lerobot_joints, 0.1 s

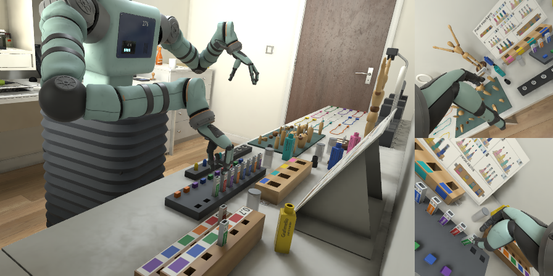R joints 41 46 -50 113 52 -101 105, 482 -179 95, 1 -1 -100, 98 -18 1, 9, tips 13 24 105, 13 55 105, 5 37 62. L joints 6 63 17 143 97 -116 79, 359 332 266, 0 0 -100, -100 0 0, 81, tips 13 10 103, 18 -89 104, 3 -90 105. Torso joints 271. Base. Camera 722 -863 396, -36 89 -29, 91 40 10
{"right_j1.pos": 40.6, "right_j2.pos": 46.1, "right_j3.pos": -50.0, "right_j4.pos": 113.3, "right_j5.pos": 51.7, "right_j6.pos": -101.4, "right_j7.pos": 104.8, "right_grip.pos": 11, "right_thumb_x.pos": 12.8, "right_thumb_y.pos": 23.9, "right_thumb_z.pos": 104.5, "right_index_x.pos": 12.9, "right_index_y.pos": 54.7, "right_index_z.pos": 105.1, "right_middle_x.pos": 5.5, "right_middle_y.pos": 36.7, "right_middle_z.pos": 62.2, "left_j1.pos": 6.3, "left_j2.pos": 62.6, "left_j3.pos": 16.5, "left_j4.pos": 142.8, "left_j5.pos": 96.7, "left_j6.pos": -116.3, "left_j7.pos": 79.3, "left_grip.pos": 100, "left_thumb_x.pos": 12.8, "left_thumb_y.pos": 10.4, "left_thumb_z.pos": 103.3, "left_index_x.pos": 17.8, "left_index_y.pos": -89.1, "left_index_z.pos": 104.2, "left_middle_x.pos": 3.4, "left_middle_y.pos": -89.6, "left_middle_z.pos": 105.2, "t1.pos": 270.8, "forward.pos": 0.0, "left.pos": 0.0, "turn_left.pos": 0.0}

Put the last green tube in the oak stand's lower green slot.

{"right_j1.pos": 40.3, "right_j2.pos": 46.0, "right_j3.pos": -50.2, "right_j4.pos": 113.0, "right_j5.pos": 51.1, "right_j6.pos": -100.7, "right_j7.pos": 104.5, "right_grip.pos": 11, "right_thumb_x.pos": 12.7, "right_thumb_y.pos": 24.0, "right_thumb_z.pos": 104.5, "right_index_x.pos": 12.7, "right_index_y.pos": 54.6, "right_index_z.pos": 105.0, "right_middle_x.pos": 5.4, "right_middle_y.pos": 36.6, "right_middle_z.pos": 61.6, "left_j1.pos": 6.2, "left_j2.pos": 62.6, "left_j3.pos": 16.5, "left_j4.pos": 142.7, "left_j5.pos": 96.7, "left_j6.pos": -116.3, "left_j7.pos": 79.2, "left_grip.pos": 100, "left_thumb_x.pos": 12.7, "left_thumb_y.pos": 10.3, "left_thumb_z.pos": 103.3, "left_index_x.pos": 17.8, "left_index_y.pos": -89.0, "left_index_z.pos": 104.3, "left_middle_x.pos": 3.4, "left_middle_y.pos": -89.5, "left_middle_z.pos": 105.2, "t1.pos": 270.8, "forward.pos": -0.1, "left.pos": 0.0, "turn_left.pos": 0.0}
